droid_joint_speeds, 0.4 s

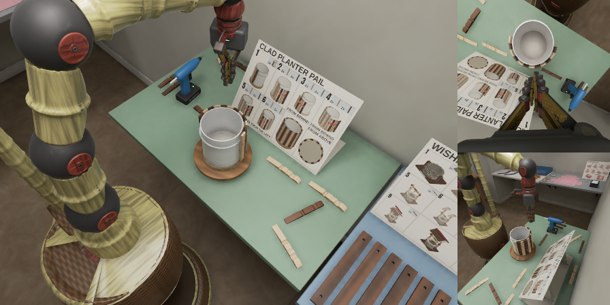R joints -3 6 5 98 0 71 -26, 546 27 316, 0 -1 -100, -48 88 0, 0. Torso joints 128. Base. Camera 23 -472 1001, 40 38 -83, 69 -72 0

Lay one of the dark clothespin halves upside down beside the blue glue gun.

[-0.28, 0.17, 0.07, -0.09, 0.00, -0.15, 0.29, 0.70, 0.000, 0.000, 0.000, 0.000]
